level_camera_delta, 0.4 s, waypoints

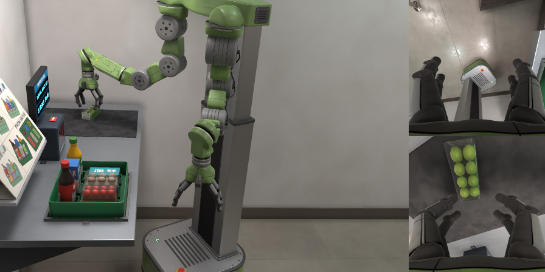R -513 880 2079, 1 100 -1, 96 -1 -29, 68, tips 18 -42 146, 18 42 147, -18 42 146, -18 -42 146. L 44 842 1226, 0 100 0, -99 0 11, 126, tips 18 74 147, 18 -74 147, -18 -74 147, -18 74 147. Base. Camera 968, 3 44 90, 100 -8 0

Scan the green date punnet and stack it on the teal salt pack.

R493506551501491501501t500499500i500501500m500500500r500500500 L500500500500500500500 B500500500
